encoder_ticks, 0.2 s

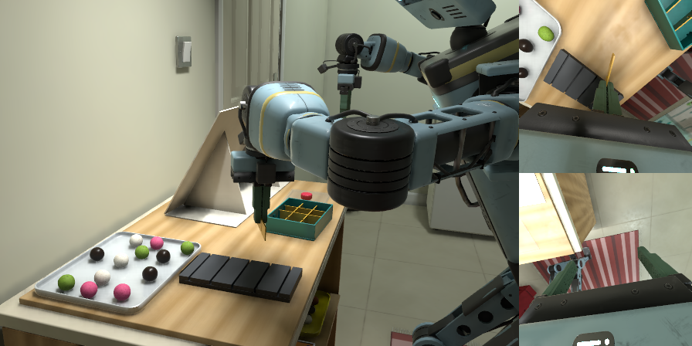R joints 148 83 -103 112 -81 104 -150, 401 -459 215, -1 -1 -100, 0 -100 1, 110. L joints 109 55 -78 112 86 -95 -8, 478 268 110, 2 -1 -100, -90 -44 -1, 1. Torso joints 386. Base. Camera 261 1066 423, 26 -93 -27, -96 -27 2
3727,2996,881,3325,1129,3236,337,110,3291,2677,1156,3326,3029,972,1959,1,386,0,0,2048

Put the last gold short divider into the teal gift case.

3727,2997,882,3324,1130,3236,337,110,3284,2611,1163,3354,3015,967,2223,0,386,0,0,2048
